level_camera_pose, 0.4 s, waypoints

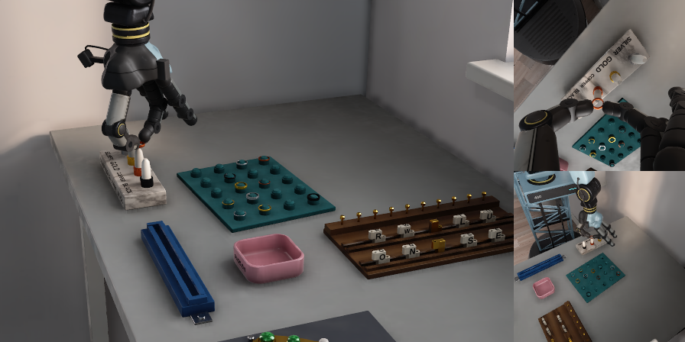R -195 526 1338, 2 100 3, 45 -4 89, 13, tips 0 -22 158, 30 117 162, 0 15 161, -30 117 164. Base. Camera 1390, 0 40 92, 100 0 0
R451632585502600503545496589013t500500500i500500500m500500500r500500500 B500500500

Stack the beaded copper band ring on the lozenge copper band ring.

R451639585502600503545496589000t500502499m500497499r500504496
